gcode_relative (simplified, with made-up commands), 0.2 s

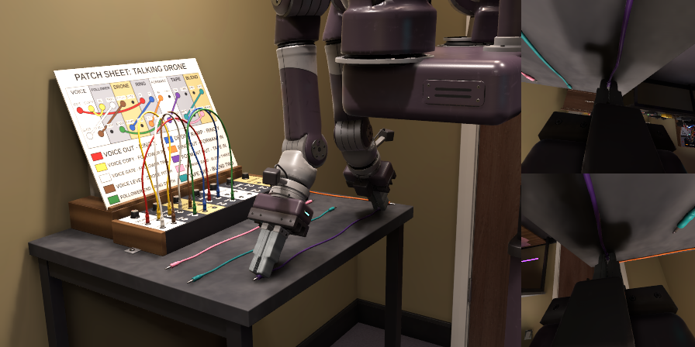R 267 -244 18, 2 -61 -79, 100 1 1, 6. L 269 202 18, 1 62 -79, -100 1 0, 6. Base. Camera -299 953 409, 58 -78 -24, -80 -59 -3

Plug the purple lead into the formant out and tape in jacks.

T1 G91 G1 X2.1 Y-1.2 Z5.6 A2.6 B-1.1 C0.0 S0.0
T2 G91 G1 X1.7 Y0.0 Z6.6 A-2.3 B-0.7 C0.0 S0.0
